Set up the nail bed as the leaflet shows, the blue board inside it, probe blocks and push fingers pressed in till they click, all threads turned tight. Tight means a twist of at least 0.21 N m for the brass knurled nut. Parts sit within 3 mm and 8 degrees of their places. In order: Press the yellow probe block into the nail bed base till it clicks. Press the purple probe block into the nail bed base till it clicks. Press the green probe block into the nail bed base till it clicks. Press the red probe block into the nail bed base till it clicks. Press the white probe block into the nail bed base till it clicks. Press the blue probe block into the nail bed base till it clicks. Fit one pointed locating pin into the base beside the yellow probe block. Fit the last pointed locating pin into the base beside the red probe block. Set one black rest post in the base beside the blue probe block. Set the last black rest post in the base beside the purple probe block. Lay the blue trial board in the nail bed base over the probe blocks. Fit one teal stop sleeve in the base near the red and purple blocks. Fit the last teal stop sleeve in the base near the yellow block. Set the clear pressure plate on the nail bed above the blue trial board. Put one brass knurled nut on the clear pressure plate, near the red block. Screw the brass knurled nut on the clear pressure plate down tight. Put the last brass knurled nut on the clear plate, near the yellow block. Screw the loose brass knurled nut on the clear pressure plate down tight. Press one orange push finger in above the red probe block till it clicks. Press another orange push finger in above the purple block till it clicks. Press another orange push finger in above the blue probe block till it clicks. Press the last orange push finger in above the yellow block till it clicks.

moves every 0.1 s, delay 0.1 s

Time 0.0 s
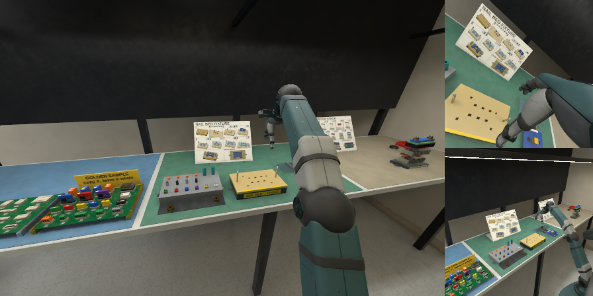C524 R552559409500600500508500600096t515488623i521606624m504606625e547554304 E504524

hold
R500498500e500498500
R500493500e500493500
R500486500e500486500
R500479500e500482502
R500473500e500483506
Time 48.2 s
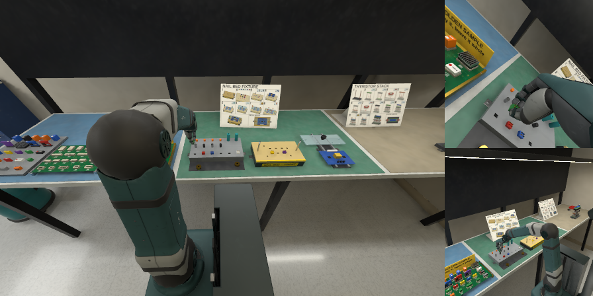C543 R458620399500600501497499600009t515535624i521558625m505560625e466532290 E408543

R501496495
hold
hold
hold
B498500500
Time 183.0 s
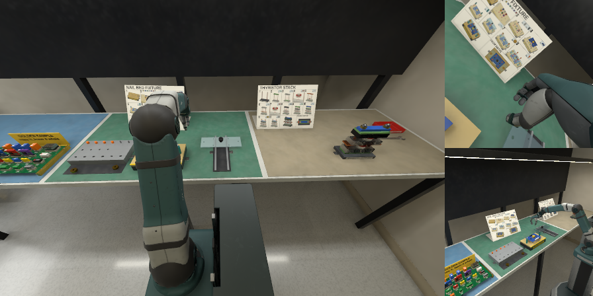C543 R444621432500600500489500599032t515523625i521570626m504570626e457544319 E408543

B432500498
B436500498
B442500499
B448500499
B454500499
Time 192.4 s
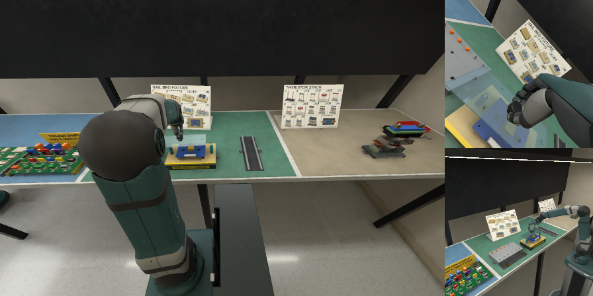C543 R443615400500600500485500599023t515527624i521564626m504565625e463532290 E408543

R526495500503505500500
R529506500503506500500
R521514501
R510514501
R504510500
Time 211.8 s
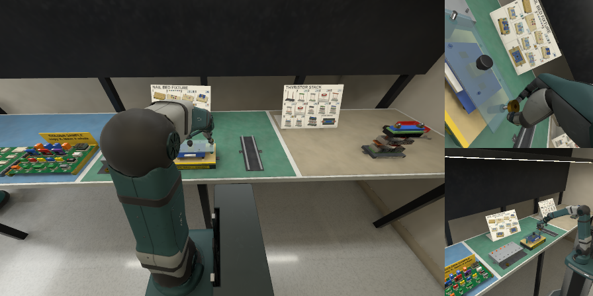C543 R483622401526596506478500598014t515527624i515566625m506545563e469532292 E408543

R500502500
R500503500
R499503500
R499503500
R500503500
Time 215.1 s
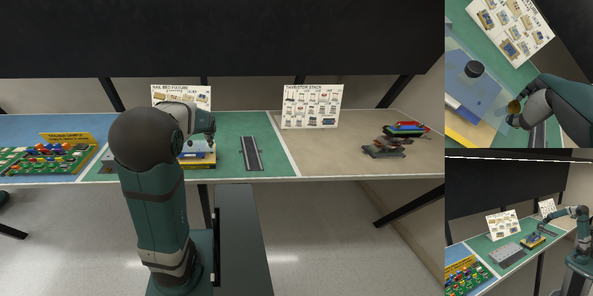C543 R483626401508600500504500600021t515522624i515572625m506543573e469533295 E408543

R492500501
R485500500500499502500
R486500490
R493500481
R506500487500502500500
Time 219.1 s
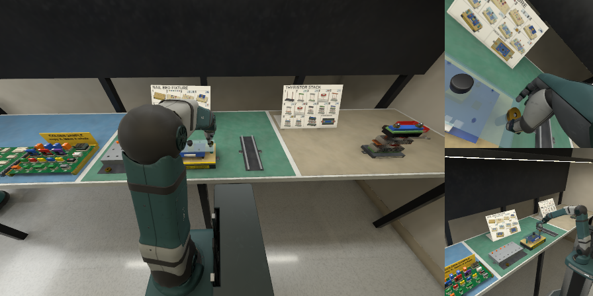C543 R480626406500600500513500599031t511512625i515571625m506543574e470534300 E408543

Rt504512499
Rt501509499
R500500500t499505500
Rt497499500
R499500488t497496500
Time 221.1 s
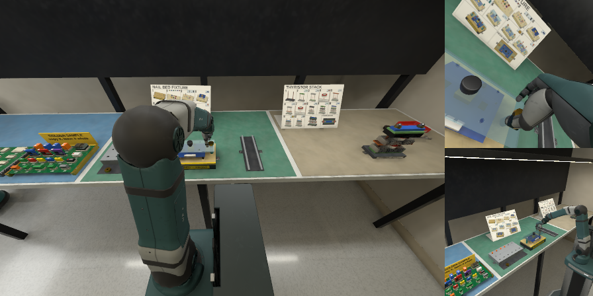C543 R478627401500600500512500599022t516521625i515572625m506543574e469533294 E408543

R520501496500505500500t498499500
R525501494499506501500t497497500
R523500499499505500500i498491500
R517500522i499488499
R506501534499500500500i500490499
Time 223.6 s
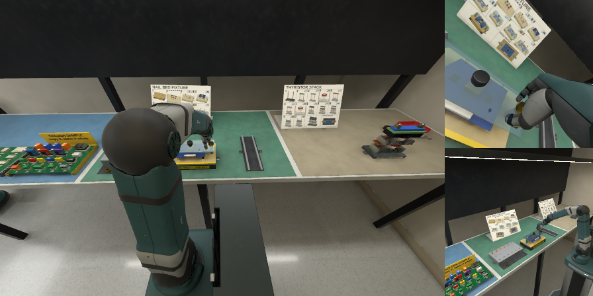C543 R478627398500600500512500599020t517523624i515574625m506543574e469532292 E408543

R526501494499506500500i499493499
R524500499499505500500i499491499
R517500522t499499500i499488499
R505501534500500500500i500490499
R491502521500497500500i500499500
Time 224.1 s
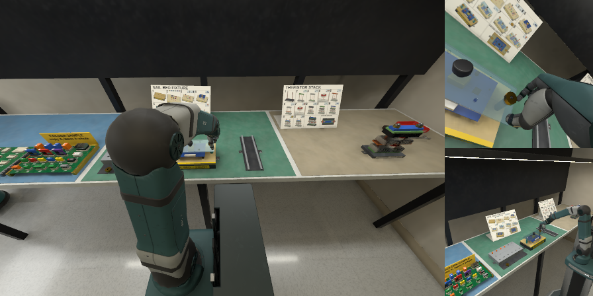C543 R487627401500600500519500598020t516522624i515571625m506543574e471533296 E408543

R481499505500496500500i500502501
R476499505501495500500t505504500i500503501
R479500510501496500500t509506500
R488500508t510512500i500501500
Rt506514499
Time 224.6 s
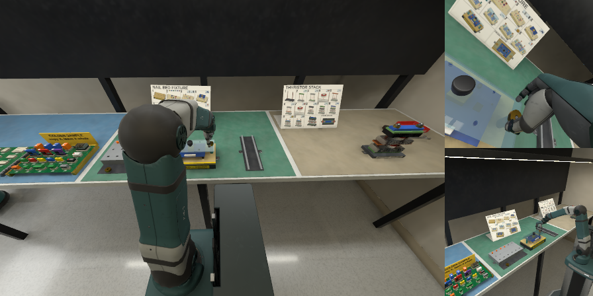C543 R480627407500600500512500599030t513512625i515571626m506543574e470534300 E408543

R500499500500500500500t502511499
R500500500
Rt499503500
R499500488t497497500
R496500467t496495500
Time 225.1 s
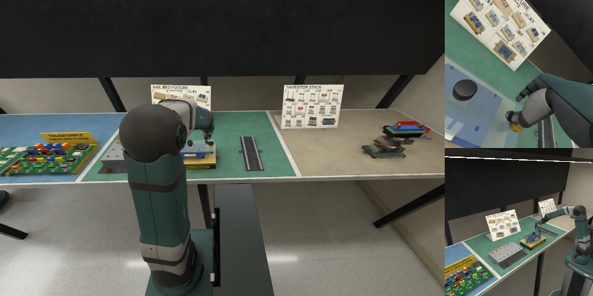C543 R479627407500600500512500599015t519527624i515572626m506543574e470534300 E408543

R500500463500501500500t496494500
R511500481500503500500
R520501496499505500500t500498500
R525501494499506500500i499493499
R524500500i499490498
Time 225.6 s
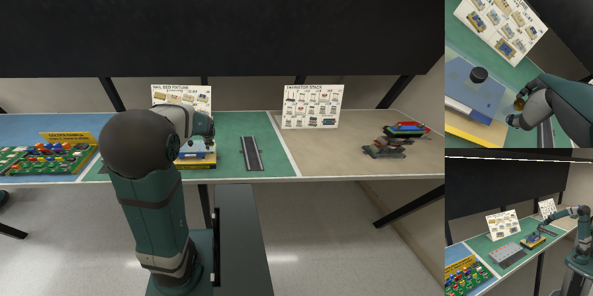C543 R481627397500600501515499599025t515522624i516580626m506543574e470532291 E408543

R517500523i499487498
R506501534i500490499
R491502521500498500500i500499500
R480499505500496500500t500501500i500503501
R476499504501495500500
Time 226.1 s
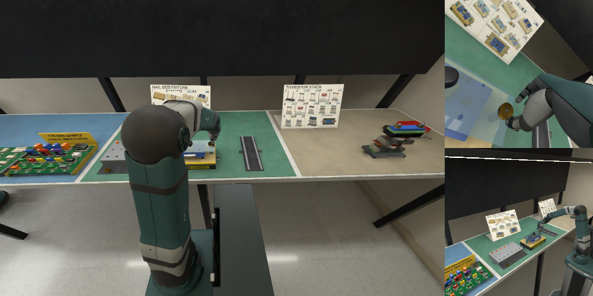C543 R486627405500600500517500598023t511517624i515568625m506543574e470534298 E408543

R478501498500496500500t508507500
R485501475t509512500
R497500466500500500500t505511500
R511499480501503500500t500502500
R520500496500505500500t498498500
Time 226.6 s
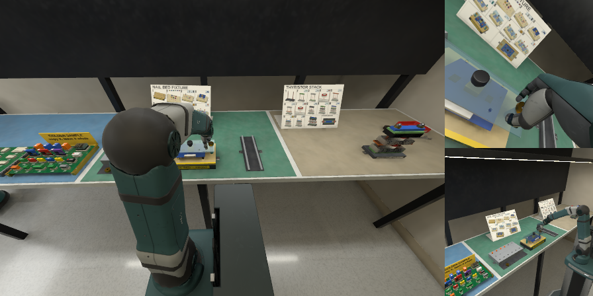C543 R478627398500600500512500599020t517524624i515574626m506543574e469532292 E408543

R525501494499506500500i499492499
R523500499499505500500i499490499
R518500522i499486498
R506501534500500500500i500490498
R491502521500497500500i500499500
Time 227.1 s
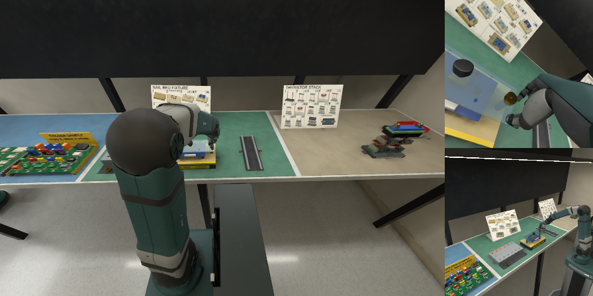C543 R487627401500600500519500598020t515522624i515571625m506543574e470533296 E408543

R480499505500496500500i500503501
R476499505501495500500t505505500
R478501498501496500500t509506500i500502500
R484500475t515511500
R496499466500501500500t512513499
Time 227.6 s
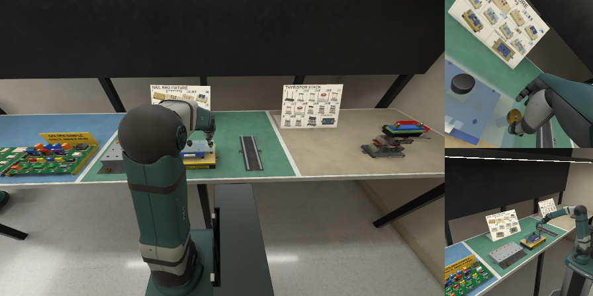C543 R479627405500600500512500599029t508513624i515571625m506543574e469534298 E408543

R511499480500503500500t502503500
R520501496499505500500t497499500
R526501495499506500500i498495500
R529501500499506500500t498498500
R530501522t499499500i494492499
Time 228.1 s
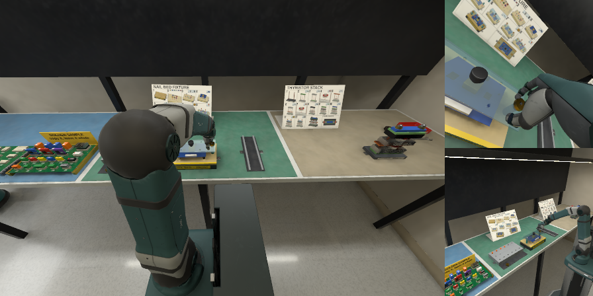C543 R482627396500600501516499599023t516523624i521578626m506543574e470532290 E408543

R516502531499502500500i496486498
R492501520500498500500i499497499
R479499505501496500500i500501500
R476499505501495500500
R478501503500496500500t512504501
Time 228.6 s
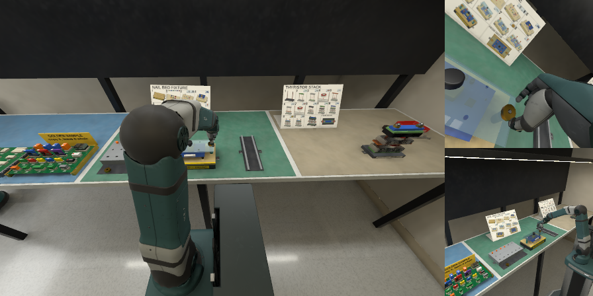C543 R484627405500600500516500599023t506519624i515571625m506543574e470534299 E408543

R484501491500498500500t516508501
R491500483500497498500t523513502
R501500488500492494500t509507500
R505501495500488491500t501500500
R504501499500487490500t497498500
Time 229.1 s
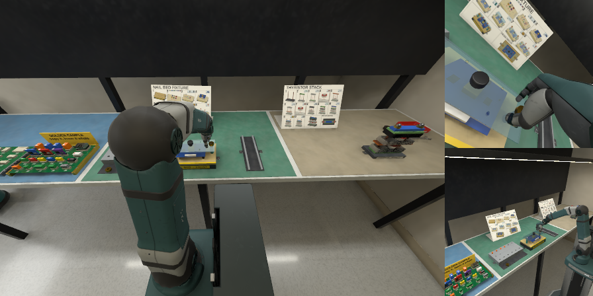C543 R478627402504600500507500600018t518524624i515571625m506543574e469533296 E408543

R503500498500487490500
R504500498501487489500t497498500
R504500499501487489500t499499500
R503500500502487489500
R502500500502490491500
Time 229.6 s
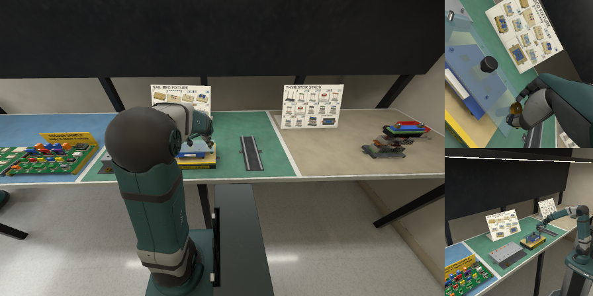C543 R481627401522597504483500599021t515522624i515571625m506543574e469533294 E408543

R501500499501495495500
hold
R500500500500500500500
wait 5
Rt500505500i500495500
hold
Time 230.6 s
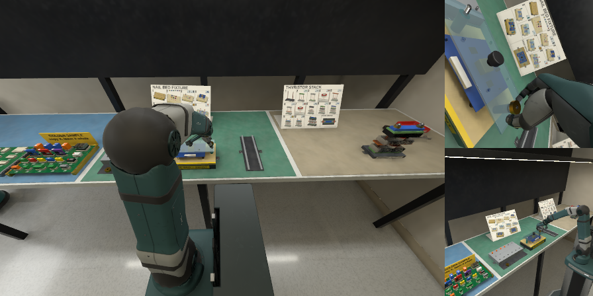C543 R482627401529595508474500596021t515522624i515571625m506543574e469532293 E408543

Ri500495500
Rt500504500i500501500
Rt500504500i500501500
Rt500501500
Rt501510497i502486497m500500499
Rt502521493i503475492m500500497
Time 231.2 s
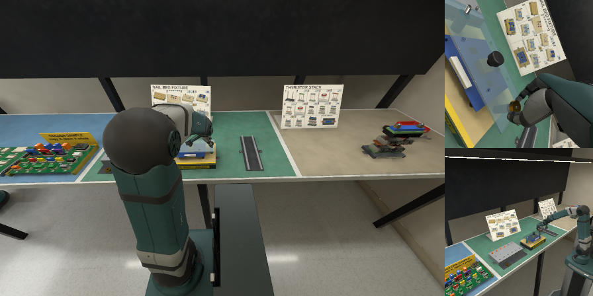C543 R482627401529595508474500596012t515528624i515568626m506543574e469532293 E408543

Rt503530488i505468487
Rm500500497
R500500500499503502500t503530488i506469487m500500497
R501499501498508506500m500500497
R503499501498512509500m500500497
R504499501499513510500
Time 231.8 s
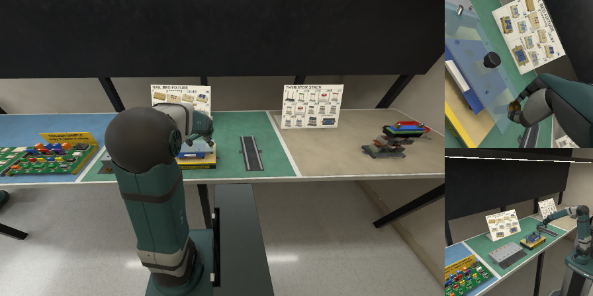C543 R482627401524597505481500598010t515530624i515566625m507543568e469533294 E408543

R504499500499514510500m500500497
R505499500499514510500
R506499500500514510500m500500497
R506499499500514509500
R506499498501514509500
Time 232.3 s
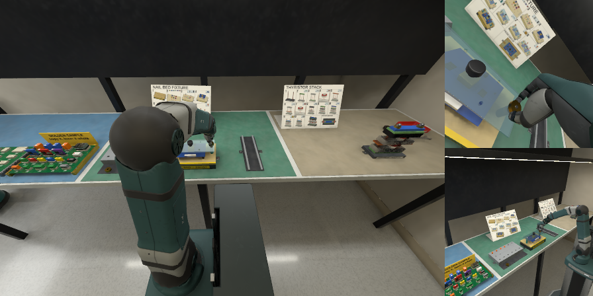C543 R483627401508600500505500600010t512529624i515565625m507543564e470533295 E408543

R506500498501514509500m500501499
R506500498501512508500
R505500498t509530488m500501499
hold
hold
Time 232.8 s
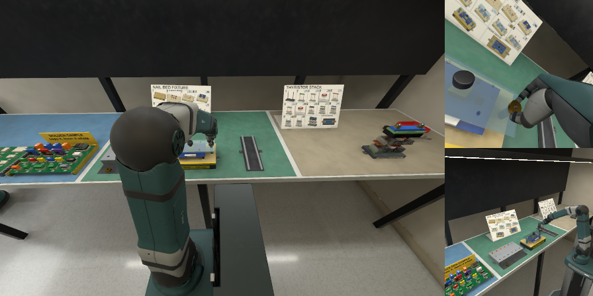C543 R483627401496600501522500598011t511530624i515565625m507545563e470533295 E408543

hold
Rt511530487
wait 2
R505500498501505503500
R505500497502509506500
R505500497502511507500t511530488i505471488
R506500497502512508500
R505500497502512508500t513530488
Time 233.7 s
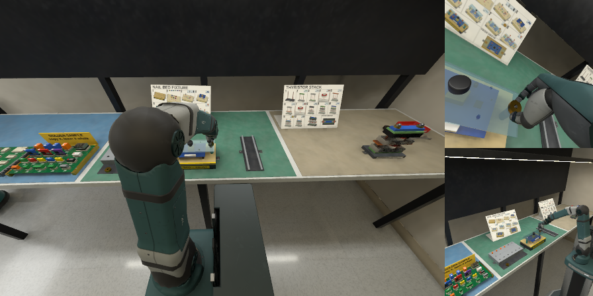C543 R483627401490599504530499595010t510530623i516566625m507545563e470533294 E408543

R504501497502511507500
hold
R504500498501503502500t514530488i501470487
hold
Rt516530488i501470487
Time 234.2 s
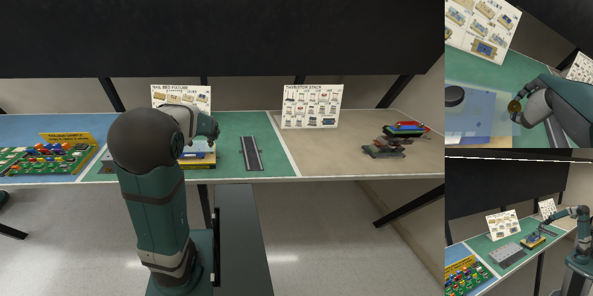C543 R483627401482598509543500590010t510531623i519565625m507545563e470532293 E408543

hold
hold
R504501497501506504500t517530487
R505501497503510507500
R505501497505513508500
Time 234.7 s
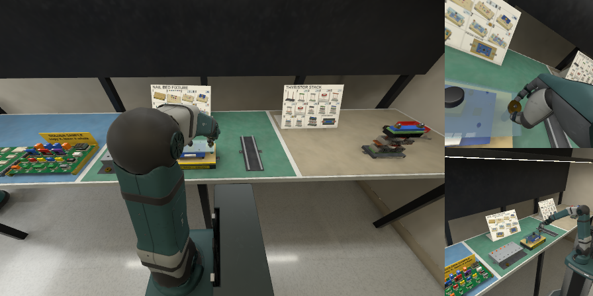C543 R483627401480598510545500589010t510530623i518566625m507545563e470532293 E408543

R504502496505512508500t518531487
R501501499504508506500i504472488
hold
hold
R499500502500500500500t514529487i505473489
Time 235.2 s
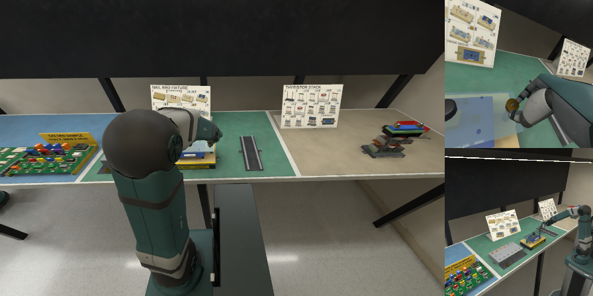C543 R484628400472594520558500581008t514531623i515564625m507545562e470532292 E408543

hold
hold
R498496502t508515495i502486495
R498492502500499500500t499500500i499500500
R498490502499495496500t500498500i500502500
R498489502497490493500t501496500i500503500
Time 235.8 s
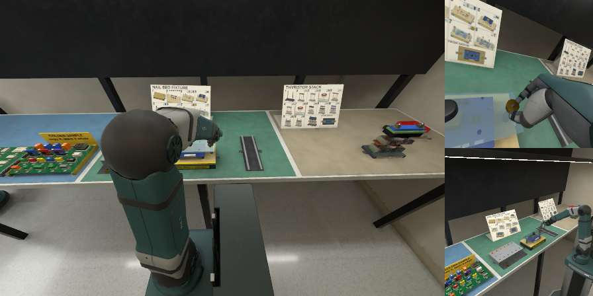C543 R484626400473594519557500582011t512529624i515566625m507545562e470532291 E408543

R498493502496487490500t502492500i500507500m500499503
R497497503495486490500t501492501i500506500m500499507
R497498502496485490500m500499508
R497498502496485490500m500500506
R497498501496485490500m500500505
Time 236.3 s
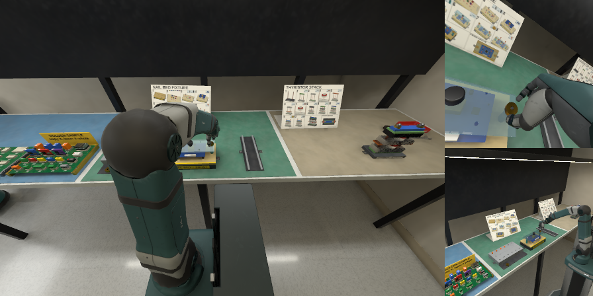C543 R483624401487599507536498593022t514521624i515573625m507543570e470532291 E408543

R497500501496486490500
R497503501497488492500
R498506501498492495500
R499509501498496497500
R500509500
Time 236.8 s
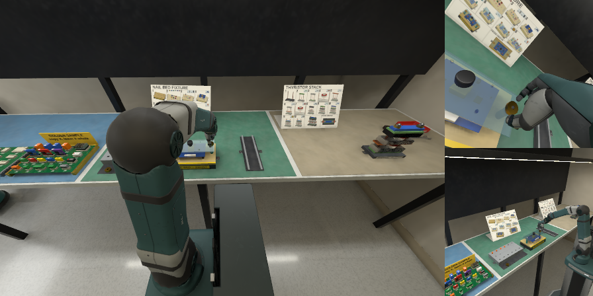C543 R483625401500600500516500599023t514521624i515573625m507543574e470532294 E408543

R500506500500500500500
hold
hold
hold
R490500501500498500500t501503500i500498500
R482500500500496500500t501507499i501494499m500500498
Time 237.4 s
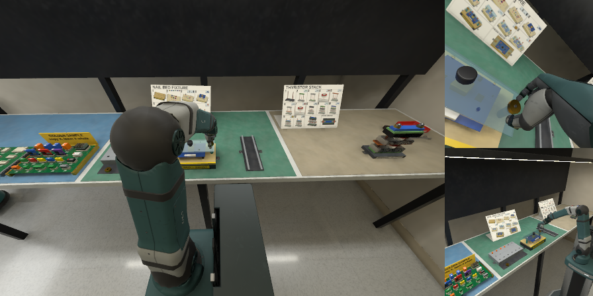C543 R483627401500600500516500599023t514521624i515573625m507543574e470533295 E408543

R484501491t500502500i500498500m499500500
R493500482t500498500i500501500m499500501
R506499487500502500500m500500502
R517499497500504500500
R523501497499505500500
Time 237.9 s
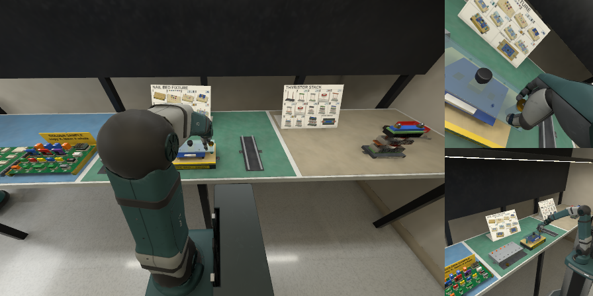C543 R478627397500600500513500599022t515522624i516576626m506543574e469532291 E408543

R526501493499506500500i497494499
R525500510i496490499
R516500530500502500500i498485499
R499501529500499500500i500495500
R486501512500497500500i501500500
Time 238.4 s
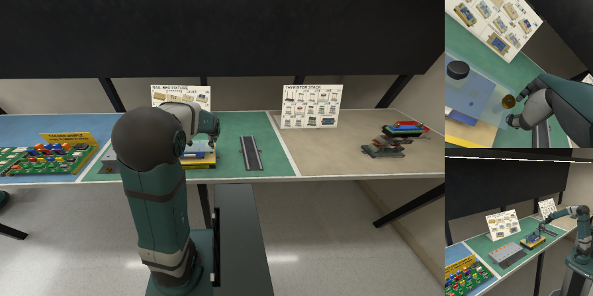C543 R487627403500600500519500598020t515522624i515571625m506543574e471533297 E408543

R478499503501495500500i501502500
R475500504501495500500t508505500i500502500
R480501487500497500500t514507501
R488500467t518513501
R505499471500502500500t507507500
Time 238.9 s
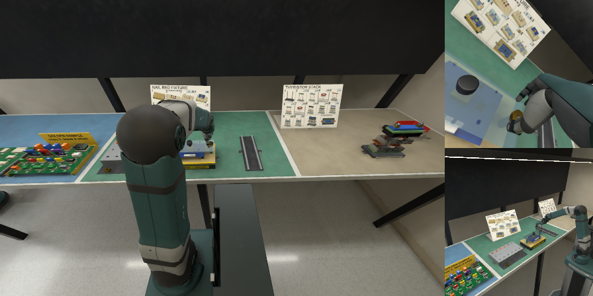C543 R478628403500600500512500599026t512517624i515571625m506543575e469534297 E408543

R517499489500504500500t499501500
R523501497499506500500t497498500
R526501494500506501500t497498500i499494500
R526500509500505500500i497491499
R516501530499502500500i499486499
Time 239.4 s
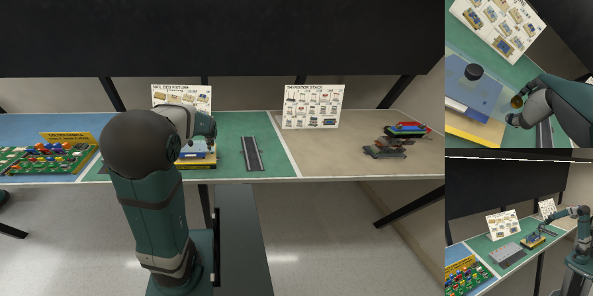C543 R484627396500600501517499598026t516522624i516582626m506543575e470532290 E408543

R499501530499499500500i499494499
R485501512500496500500i499500500
R478498502501495500500i500502500
R476500505501495500500t507506500
R481501499t513507500
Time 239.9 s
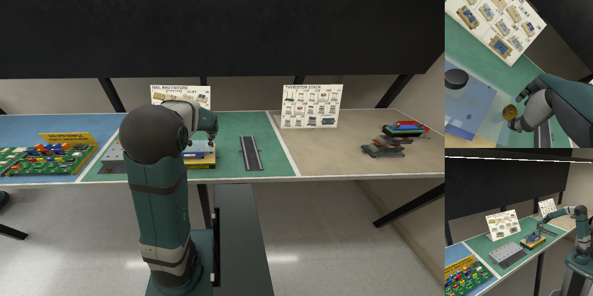C543 R482627406500600500515500599025t504517624i515571625m506543575e470534300 E408543

R489500486500498500500t516513500i500501500
R499500484500496497500t508510499
R504500491500492494500t500501500
R505501498499489491500t496498500
R505501499499489491500
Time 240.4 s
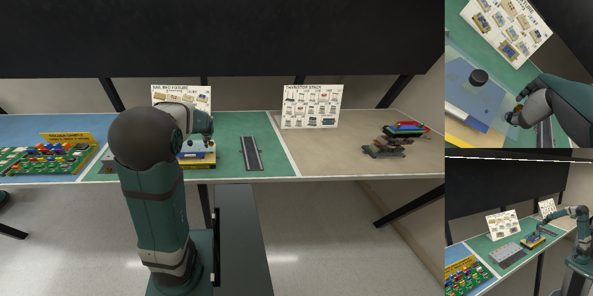C543 R479627401504600500506500600018t519524624i515572625m506543575e469533296 E408543

R505500499500489491500
R505500499501490491500
R503500500501493494500
hold
hold
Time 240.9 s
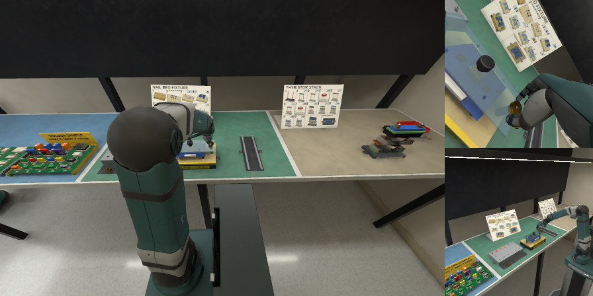C543 R482628401519598503488500599021t515522624i515572625m506543575e469533295 E408543

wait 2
Rt500504500i500496500
hold
Rt500504500i500495500
Rt500503500i500495500
Rt500503500i499500500
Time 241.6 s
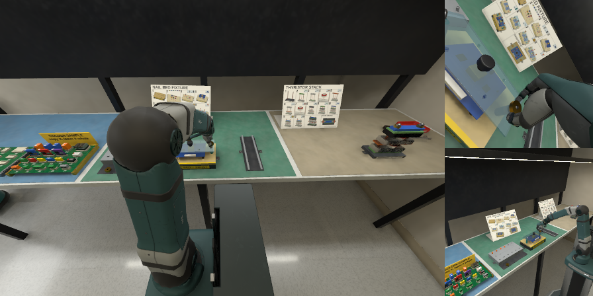C543 R482628401519598503488500599015t515526624i515569625m506543575e469533295 E408543

Rt500503500i500501500
Rt500504499i501493498m500500499
Rt501515495i503480494m500500497
Rt503526491i505470489
Rt502529489i505469487m500500497
R501499500499503502500m500500497
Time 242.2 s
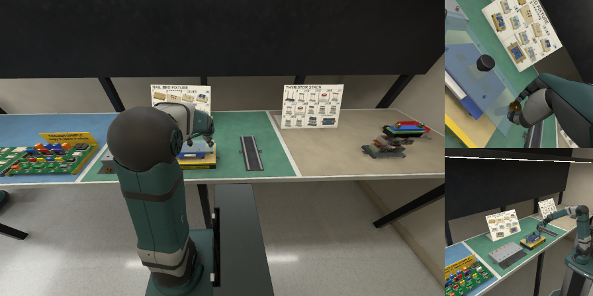C543 R482628401519598503488500599011t516529624i515565625m507543572e469533295 E408543

R502499500499508506500t502529488m500500497
R503499500500512509500m500500497
R504499500500514509500m500500497
R504499500500514509500
R505499499501514509500t504529489m500500497
